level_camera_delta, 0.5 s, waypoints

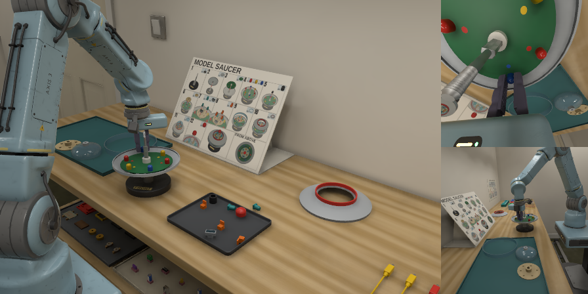R -225 455 1020, 2 100 -7, -96 0 -29, 12. Base. Camera 552, 0 41 91, 100 0 0

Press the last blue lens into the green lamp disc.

R500492501500500500488
